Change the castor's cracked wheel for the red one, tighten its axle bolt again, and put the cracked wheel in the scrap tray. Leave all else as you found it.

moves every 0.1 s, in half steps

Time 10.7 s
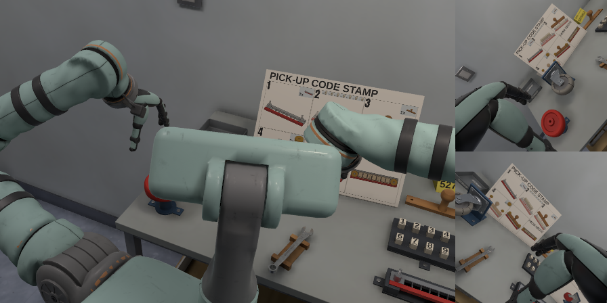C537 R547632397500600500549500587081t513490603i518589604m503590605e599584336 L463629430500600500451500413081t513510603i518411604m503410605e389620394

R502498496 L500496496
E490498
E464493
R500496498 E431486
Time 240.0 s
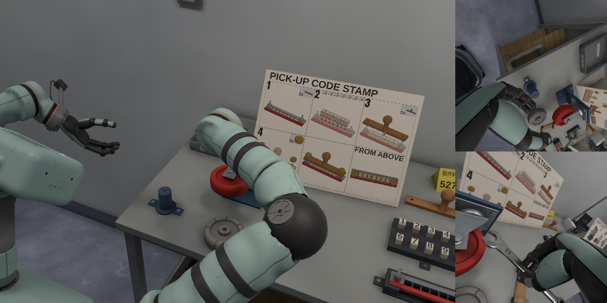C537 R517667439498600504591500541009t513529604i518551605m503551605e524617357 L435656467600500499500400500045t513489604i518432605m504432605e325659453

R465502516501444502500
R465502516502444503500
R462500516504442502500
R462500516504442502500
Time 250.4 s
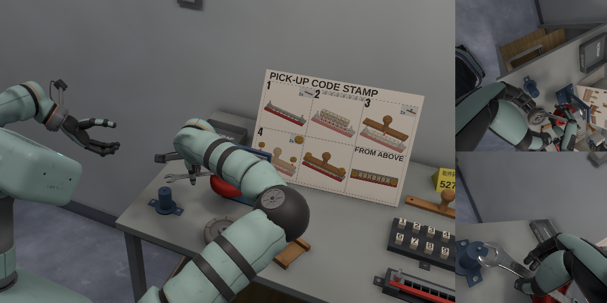C537 R482682463500600500503500600023t512519605i517556606m503555605e523630377 L435656466600500499500400500045t513489604i518432605m504432605e325659453

R499498513499514498500t502511498
R500500514500514500500
R500500514500514500500t502513498
R500498514500514500500
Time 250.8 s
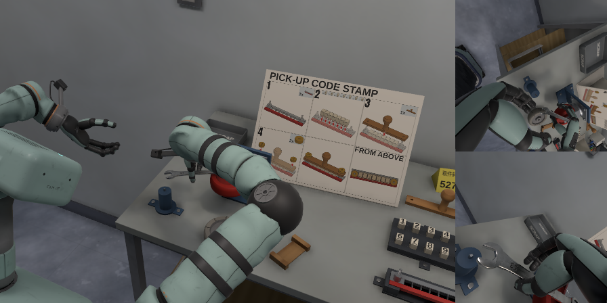C537 R482682465500600500513500599024t512519605i517556606m503555605e520629380 L435656466600500499500400500045t513489604i518432605m504432605e325659453

R500500514500512500500t503514497
R501500516499512498500t503515497
R502500518499514498500t504516497
R501500516500514500500t504516497
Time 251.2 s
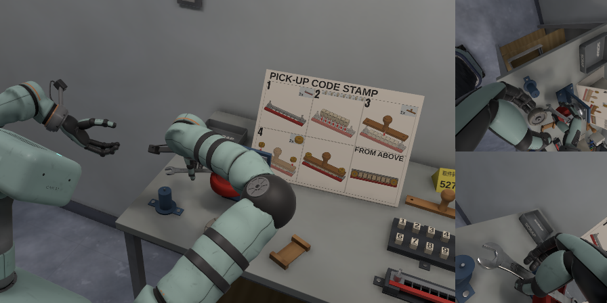C537 R483682467500600500523500597024t512519605i517556606m503555605e518628382 L435656466600500499500400500045t513489604i518432605m504432605e325659453

R501500516500514500500t504517497
R504500517500514500500t504518496
R504500517499514498500
R504500517499514498500t504519496
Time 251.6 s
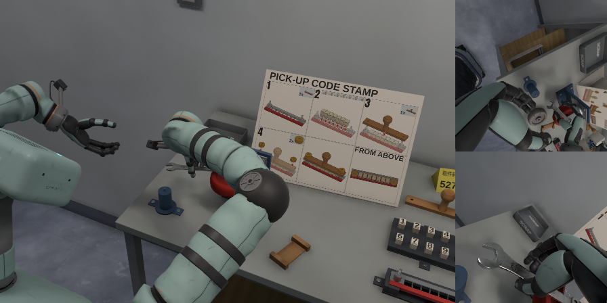C537 R483682469500600500532500595023t512520605i517556606m503555605e515627384 L435656466600500499500400500045t513489604i518432605m504432605e325659453

R504500517500514500500t504519496
R499500498500496500500t505521496
Rt506523495
Rt506520495
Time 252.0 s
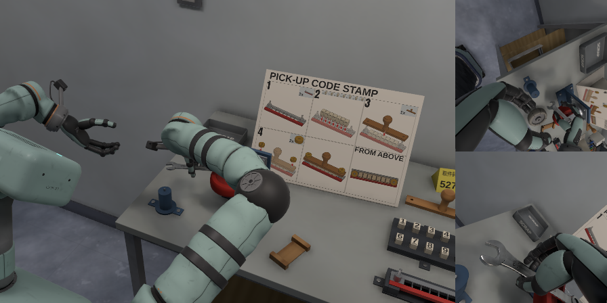C537 R483682469500600501532499595020t512523604i517556606m503555605e516627384 L435656466600500499500400500045t513489604i518432605m504432605e325659453

hold
hold
hold
R499496496497484499500
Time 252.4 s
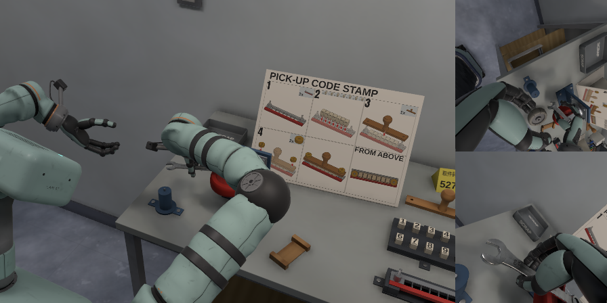C537 R483682468501600501530499595017t513525604i517556606m503555605e516627384 L435656466600500499500400500045t513489604i518432605m504432605e325659453

R497496485497470499500
R497496478498466501500
R496494476497466499500t502508498
R502490482498476494500t501502500
